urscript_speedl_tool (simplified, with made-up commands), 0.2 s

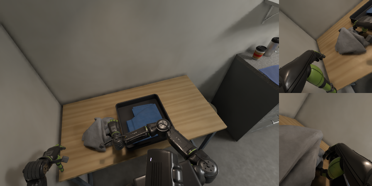R -247 987 538, -18 86 47, -32 -50 80, 36, tips 15 22 125, 21 72 126, 4 73 125, -12 73 122, -27 75 109. L -453 821 265, 0 100 0, 29 0 -96, 96, tips 15 12 123, 21 -106 124, 4 -106 125, -13 -107 122, -28 -104 102. Base. Camera 1029, -3 75 66, 100 4 0

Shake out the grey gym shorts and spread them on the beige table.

right: speedl(in_tool([0.005, -0.013, 0.049, 0.00, 0.00, 0.00]), a=5)
right: rq_move(160)
right: set_thumb([0.000, 0.000, 0.000])
right: set_index([0.000, 0.000, 0.000])
right: set_middle([0.000, 0.000, 0.000])
right: set_ring([0.000, 0.000, 0.000])
right: set_little([0.000, 0.000, 0.000])
left: speedl(in_tool([0.000, 0.000, 0.000, 0.00, 0.00, 0.00]), a=5)
left: rq_move(0)
left: set_thumb([0.000, 0.000, 0.000])
left: set_index([0.000, 0.000, 0.000])
left: set_middle([0.000, 0.000, 0.000])
left: set_ring([0.000, 0.000, 0.000])
left: set_little([0.000, 0.000, 0.000])
set_base([0.000, 0.000, 0.00])
